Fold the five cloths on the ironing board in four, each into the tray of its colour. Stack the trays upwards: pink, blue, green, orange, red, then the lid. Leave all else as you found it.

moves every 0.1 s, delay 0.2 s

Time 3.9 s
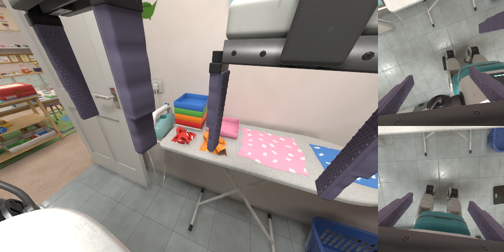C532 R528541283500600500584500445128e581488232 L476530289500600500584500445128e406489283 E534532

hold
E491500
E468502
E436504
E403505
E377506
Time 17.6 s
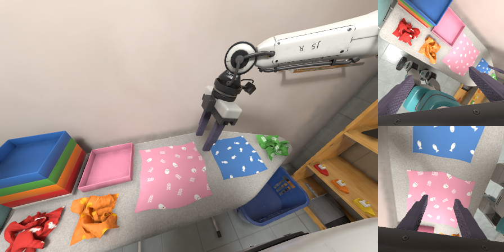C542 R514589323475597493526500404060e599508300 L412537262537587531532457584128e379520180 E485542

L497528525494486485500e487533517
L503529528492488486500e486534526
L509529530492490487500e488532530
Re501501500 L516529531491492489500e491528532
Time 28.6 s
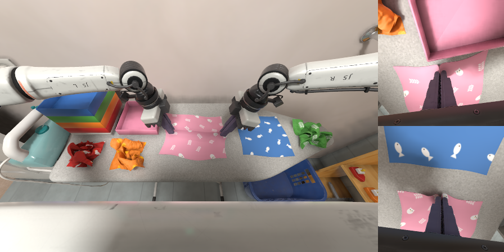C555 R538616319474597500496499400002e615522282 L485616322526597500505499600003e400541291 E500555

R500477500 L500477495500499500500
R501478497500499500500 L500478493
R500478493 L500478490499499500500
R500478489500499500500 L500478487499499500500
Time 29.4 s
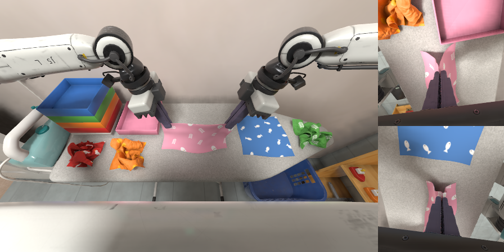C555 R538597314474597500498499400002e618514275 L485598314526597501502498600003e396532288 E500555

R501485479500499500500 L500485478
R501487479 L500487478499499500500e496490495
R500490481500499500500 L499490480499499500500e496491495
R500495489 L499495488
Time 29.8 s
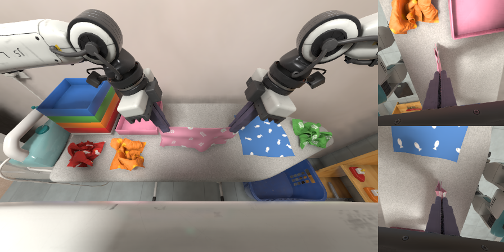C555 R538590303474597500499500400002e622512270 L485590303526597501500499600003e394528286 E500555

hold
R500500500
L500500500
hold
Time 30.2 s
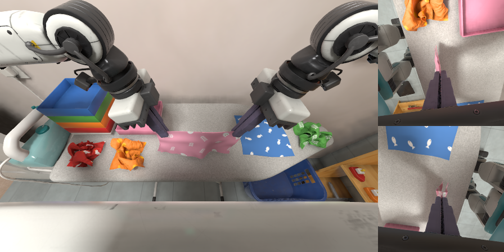C555 R538588300474597500500500400002e623511268 L485588300526597500500500600003e394527285 E500555

hold
hold
hold
hold
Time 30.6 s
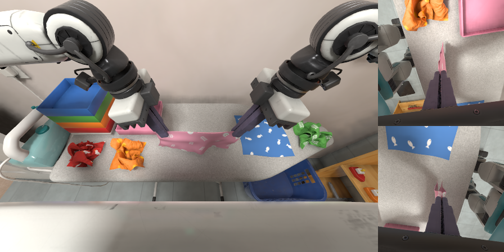C555 R538588300474597500500500400002e623511268 L485588300526597500500500600003e394527285 E500555

hold
hold
hold
R501501501 L500501501
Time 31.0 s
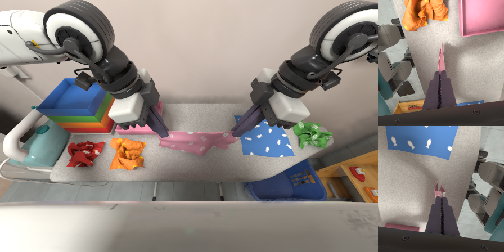C555 R538588300474597500500500400002e623511268 L485588300526597500500500600003e394527285 E500555

R500505506 L500504507
R500509512 L500508512
R500512516 L499512516
R500513517 L499513517500499500500
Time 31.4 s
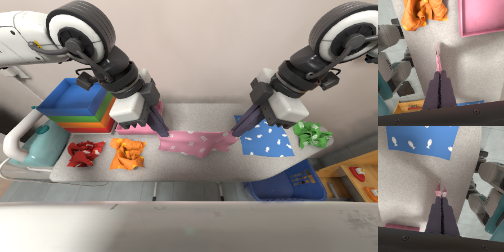C555 R538590302474597500500500400002e622512270 L485589302526597500500500600003e394528286 E500555

R500513517 L500513517
R501514517e492502510 L500514518
R501516518 L500516518
R500517518 L500517518
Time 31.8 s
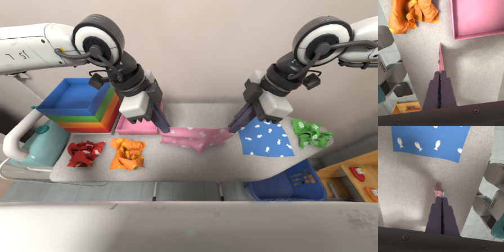C555 R538596310474597500500500400002e619514274 L485596310526597500499500600003e396531287 E500555

R500518518 L500518519
R500518518 L500518519
R500518519 L499518519
R500517519 L499518519
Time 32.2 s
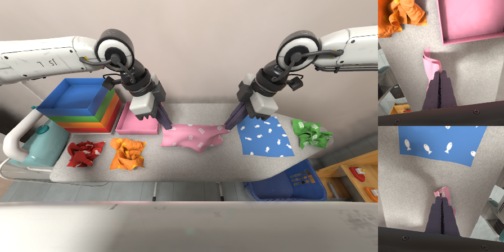C555 R538604318474597499500499400002e616517279 L485604318526597500499500600003e398536290 E500555

R500517519 L500517519
R500517519 L500516519
R500516519 L500515519
R500514518 L500515518
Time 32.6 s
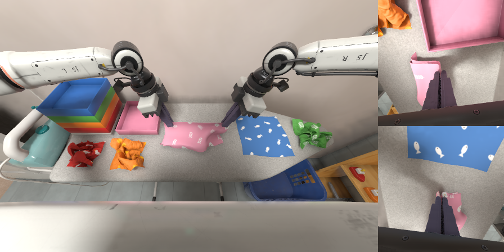C555 R538611326474597499500499400002e612522284 L485611326526597500499500600003e401540292 E500555

R500512518 L500513518
R500511518 L500511518e507502504
R500509517500499500500e489505509 L499509517
R501507515 L500506516
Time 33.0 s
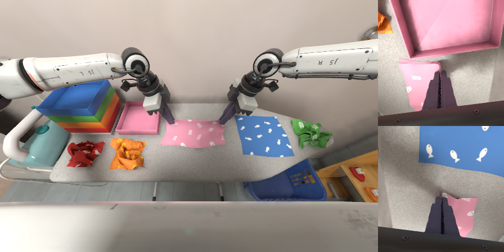C555 R538617334474597500500500400002e608526289 L485617333526597500499500600003e405542294 E500555

R501504509 L500504509
R500502503
hold
hold
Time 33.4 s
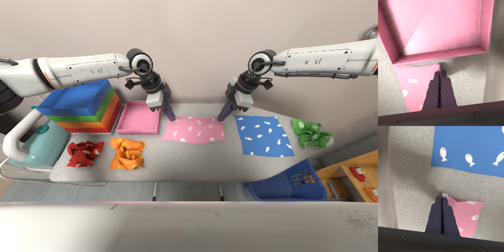C555 R538619339474597499501499400002e606527291 L485619339526597500499500600003e407543295 E500555

R500500500500500500538 L500500501500500500538
hold
hold
hold
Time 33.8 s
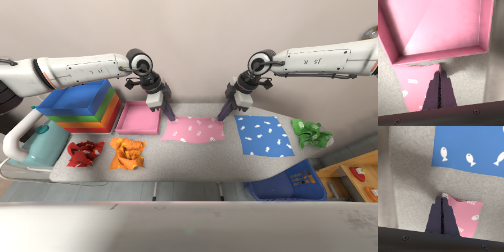C555 R538619339474597499501499400002e606527291 L484619339526597500499500600011e407543295 E500555

hold
hold
hold
hold
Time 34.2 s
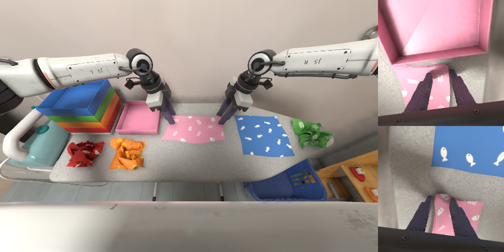C555 R538619339474597499501499400040e606527291 L484619339526597500499500600041e407543295 E500555

R501488502 L499488501
R502476503 L498477502
R504471502 L498471501
R507472499 L499471499
R511472495 L499471495
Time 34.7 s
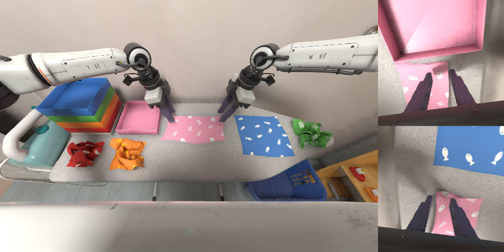C555 R539612340474597499501500400040e607524289 L484613339526597500499500600041e406539295 E500555

R515473491 L501473490
R518477487 L502477487
R518482486 L502482487
R512490492e509493489 L501490492
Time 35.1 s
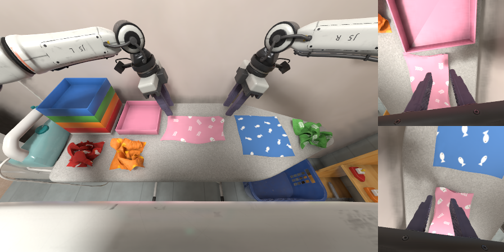C555 R544600337474597500501500400040e613519283 L484600336526597501499500600041e404534293 E500555

R504496498
hold
hold
R505499496 L505500498501505501500
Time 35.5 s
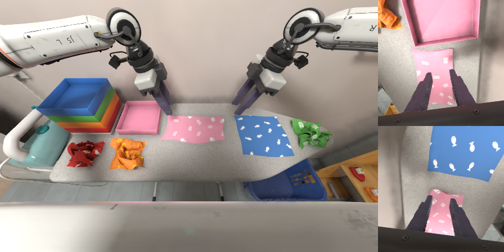C555 R548597334474597499501500400040e616518280 L484597334526597500499500600041e404533293 E500555

R511497493 L510500497502510501504
R515496492 L512500497502513502500
R515497491 L512501497502514503506
R515497491500500499500 L513502497503514502500
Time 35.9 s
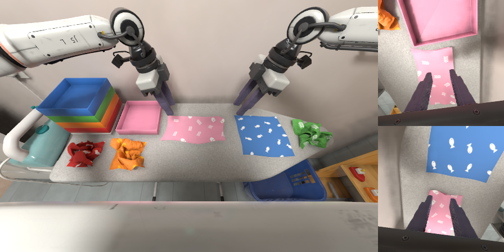C555 R552596332474597499501500400040e619518277 L488597333524597499512498599045e407533295 E500555

R515496491 L513503497503515502503
R516496491 L512503496502516503500
R517496492 L512503497502516503503
R517496492 L513504497503516503500
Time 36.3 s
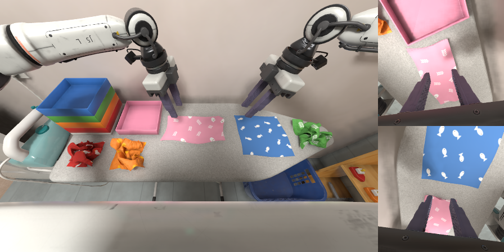C555 R558594328475597500501500400040e624519271 L493598331520598498531495595050e414533298 E500555

R516496492 L512505497503517503500
R517496492500500500500 L511505497503517502500
R517496493 L511505497503517502505
R517496494 L511505497504518503500
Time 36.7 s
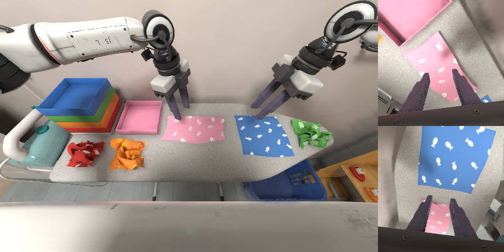C555 R566592324474597500501500400040e629521265 L499600330515599498557493582053e420533300 E500555

R517497495 L510506498504518503503
R517497496 L509506499503517503500
R517497497500501500500 L508506499502517503500
R515497498e504500491 L508506498502518503500
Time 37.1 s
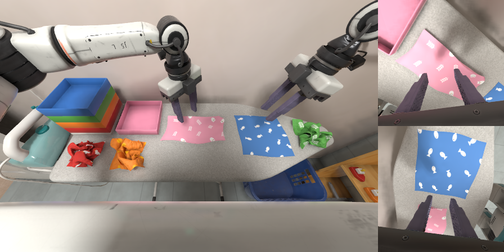C555 R574591322474597500501500400040e632523259 L503602329510599499577493563061e426534302 E500555

R514496498 L508506498501518502500
R513496498 L507507498501518502500
R513497499 L507509498501517502500
R513498499 L507509498501517502500
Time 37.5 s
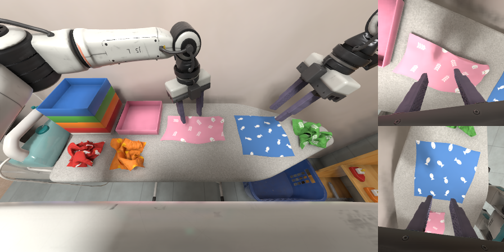C555 R579589321474597500500500400040e634524255 L506605328507600499590495543061e432535303 E500555

R513498499 L506510499501517502500
R513498499 L504511500501516502500
R513498499 L503512499501515502500
R514499500 L502513499501513502500
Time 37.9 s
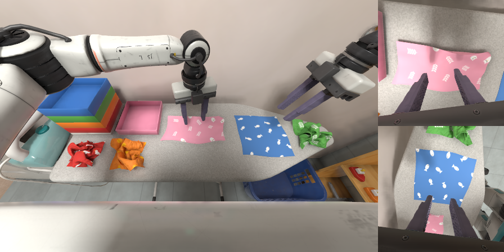C555 R586588320474597500500500400040e635525252 L509610328503600499599498515061e436537304 E500555

R516499500500500499505 L501515500501511502500
R517500500 L500520500500507501500
R517500500 L500522500
R512500499 L500515500
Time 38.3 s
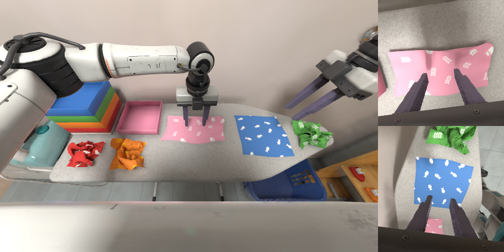C555 R592588320475597500500500400044e636526250 L509615327500600500600500499061e439540304 E500555

L500505500
R500500500500500500500
hold
hold
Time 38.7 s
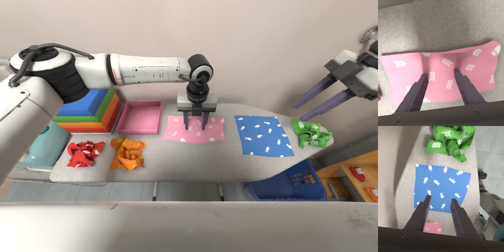C555 R596588320475597500500500400045e637527249 L509621327500600500600500498061e439542304 E500555

hold
L500501500
L500502500
L500504500
L500505500
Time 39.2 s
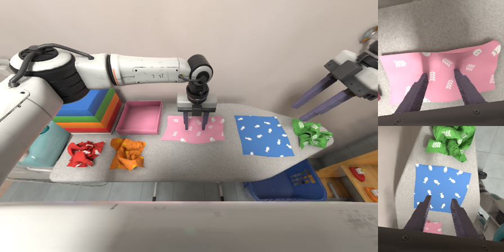C555 R596588320475597500500500400045e637527249 L509621327500600500600500498061e439542304 E500555

L500504500
L500505500
hold
hold
hold
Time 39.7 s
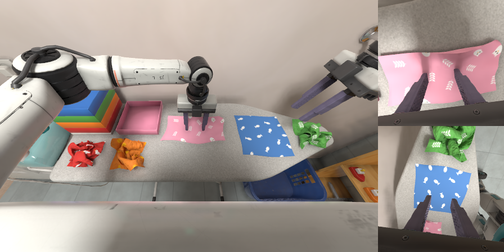C555 R596588320475597500500500400045e637527249 L509622328500600500600500498061e439543304 E500555

hold
L500504500500500500490
L500504500500500500490
L500504500500500500490
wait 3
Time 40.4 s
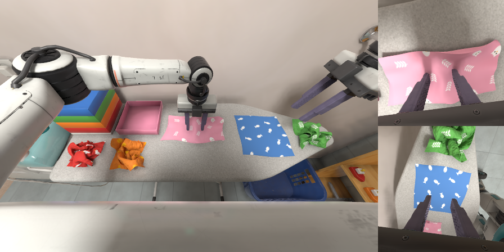C555 R596588320475597500500500400045e637527249 L509622328500600500600500498052e439543304 E500555

L500504500500500500493
hold
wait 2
L500505500500500500492
hold
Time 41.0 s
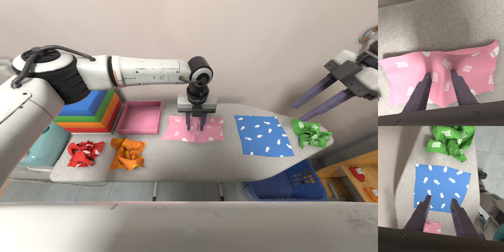C555 R596588320475597500500500400045e637527249 L510622328500600500600500499045e439543304 E500555

L499504500
hold
L499504500500500500492
hold
L500505500
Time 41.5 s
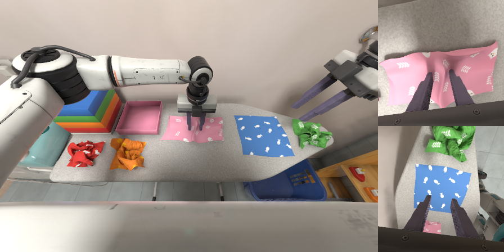C555 R596588320475597500500500400045e637527249 L509622328500600500600500499030e439543304 E500555

hold
L500504500500500500491
hold
hold
L499505500
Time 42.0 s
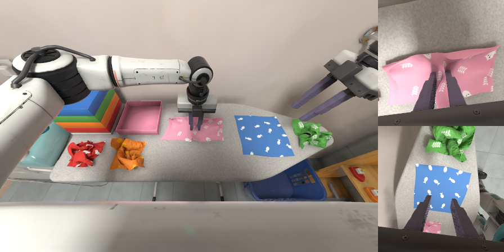C555 R596588320475597500500500400045e637527249 L510622328500600500600500499022e439543304 E500555

L499505500500500500493
hold
L500504499
hold
L500505499499500500493
hold
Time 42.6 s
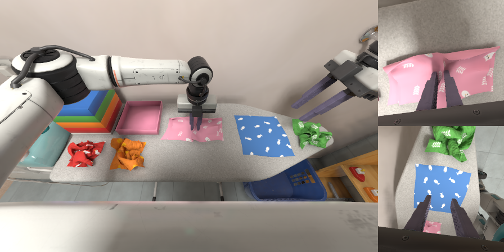C555 R596588320475597500500500400045e637527249 L509622328500600500600500499015e439543304 E500555

L500505500
hold
L500504500
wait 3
L500505500
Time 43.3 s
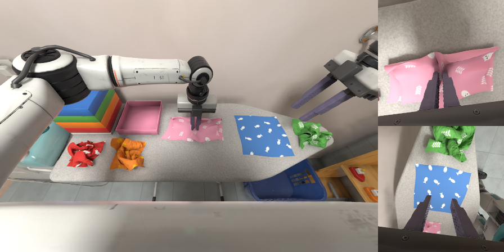C555 R596588320475597500500500400045e637527249 L509622328500600500600500499009e439543304 E500555

hold
hold
hold
hold
L500504500
hold
hold
hold
L500505500
hold
hold
hold
hold
L500504500
hold
hold
hold
L500505500
hold
hold
hold
hold
hold
L500504500
hold
hold
hold
L500505500
hold
hold
hold
hold
hold
L500504500
hold
hold
hold
L500505500
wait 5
L500504500
hold
hold
hold
L500505500
hold
hold
hold
L500502500500500500512
L500503499500500500524
hold
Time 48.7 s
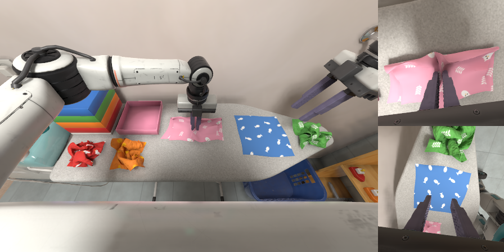C555 R596588320475597500500500400045e637527249 L510622328500600500600500499009e439543304 E500555

hold
hold
L499503500
hold
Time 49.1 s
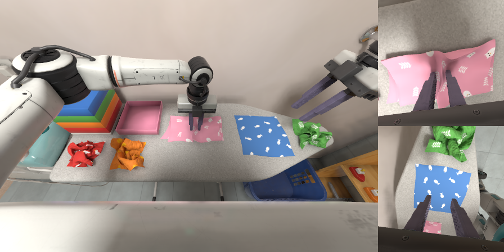C555 R596588320475597500500500400045e637527249 L510622327500600500600500499033e439543304 E500555

L499503500500500500512
hold
L499503500500500500511
hold
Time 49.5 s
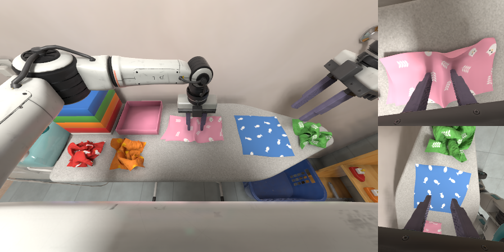C555 R596588320475597500500500400045e637527249 L510622327500600500600500499044e439543304 E500555

L498503500500500500508
hold
hold
hold
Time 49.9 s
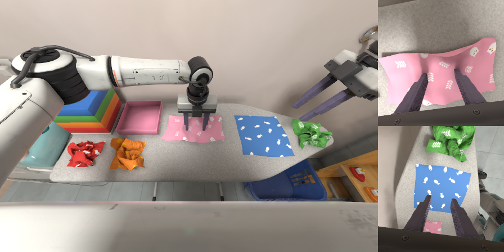C555 R596588320475597500500500400045e637527249 L510622327501600500600499499062e439543304 E500555

L498494500
L499485500499500501495
L504483500
L510488500500500501488
L519492500500499502500
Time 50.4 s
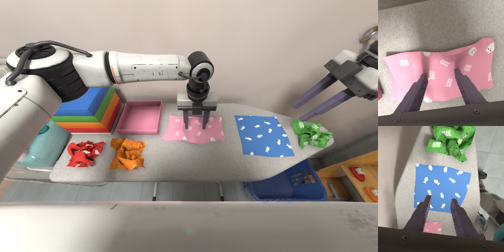C555 R596588320475597500500500400045e637527249 L511616327500600500600500499063e440540304 E500555

L528494499500499502483
L532496499
L533498499500499501500
L534502499
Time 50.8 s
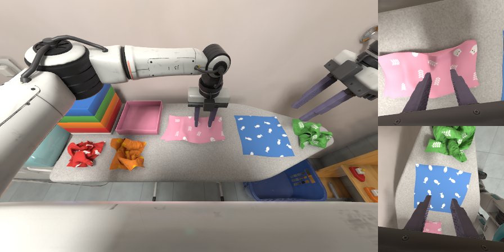C555 R596588320475597500500500400045e637527249 L521614327497600499600503499045e452539303 E500555

L533505500
L526507500
L518509500501500499497
L510514501
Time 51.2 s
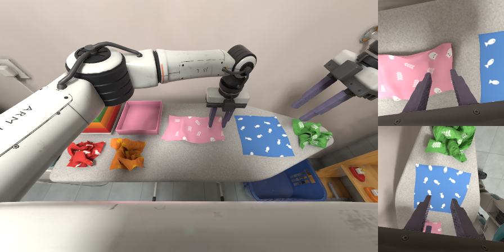C555 R596588320475597500500500400045e637527249 L534616327496600499600504500045e467541300 E500555

L503517501
L500511500500500500497
L499504500500500500497
hold
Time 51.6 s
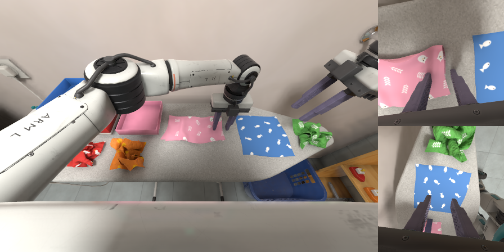C555 R596588320475597500500500400045e637527249 L537622327497600499600503500042e470544299 E500555

L500500500
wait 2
L500500500
L500502500
L500503500
L500504500
hold
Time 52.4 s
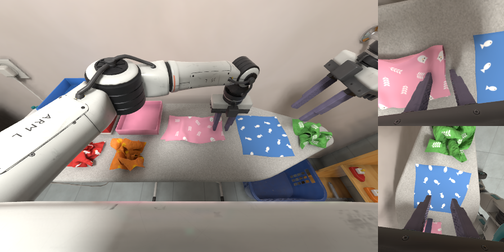C555 R596588320475597500500500400045e637527249 L537622327497600500600503500042e470545299 E500555

hold
hold
hold
L498503500500500500494
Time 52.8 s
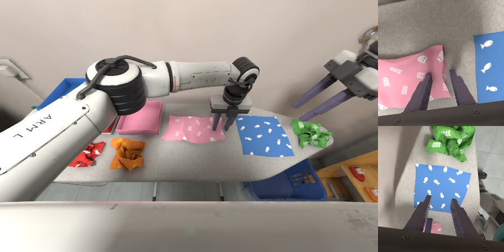C555 R596588320475597500500500400045e637527249 L537622327497600500600503500042e470545299 E500555

L497503500500500500487
L496503500
L494503500500500500480
L497503500
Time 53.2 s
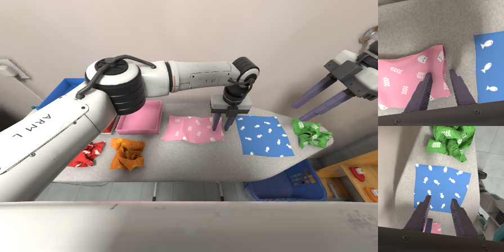C555 R596588320475597500500500400045e637527249 L536622327496600500600504500029e469544299 E500555

L496504500499500500490
L494504500499500500490
L493504500500500500494
L494504500
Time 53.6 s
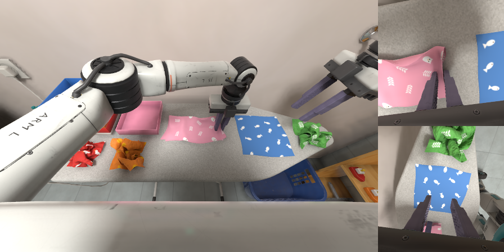C555 R596588320475597500500500400045e637527249 L535622327497600500600503500012e467544300 E500555

L495504500
L494504500
L493504500
hold
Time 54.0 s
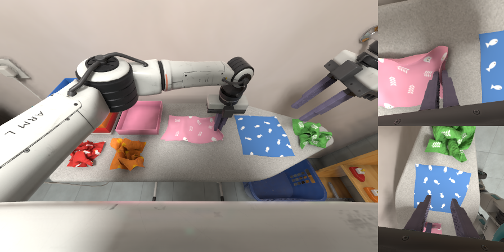C555 R596588320475597500500500400045e637527249 L534622327498600500600502500008e465544301 E500555

L496504501
hold
hold
hold
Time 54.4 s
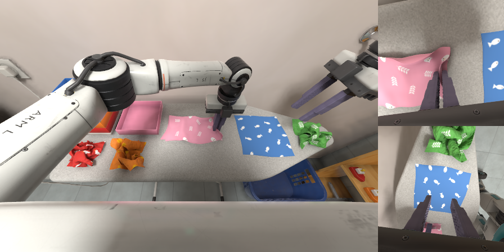C555 R596588320475597500500500400045e637527249 L533622327498600500600502500008e464544301 E500555

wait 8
L500500500500500500500
hold
L500501500500500500495
hold
hold
L499501501500500500510
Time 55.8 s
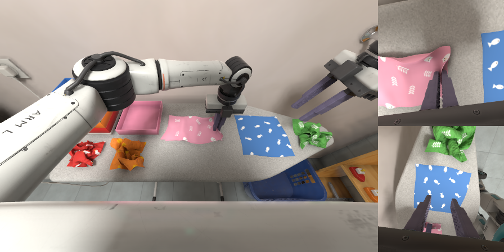C555 R596588320475597500500500400045e637527249 L533622327498600500600502500003e464544301 E500555

L499501501500500500510
hold
L500501500
hold
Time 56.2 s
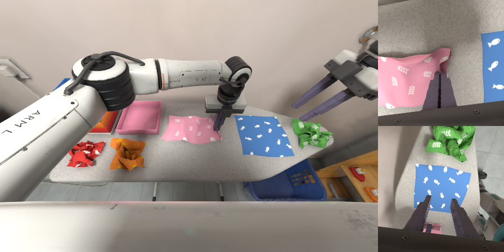C555 R596588320475597500500500400045e637527249 L533621327498600500600502500003e464544301 E500555

hold
L500501500500500500494
L500501500500500500494
L501501500500500500495
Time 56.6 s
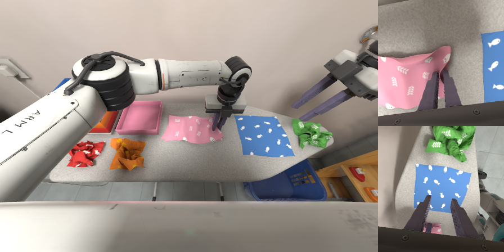C555 R596588320475597500500500400045e637527249 L533622327498600500600502500003e464544301 E500555

hold
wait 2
L501501500500500500528
L502501500499500501500
hold
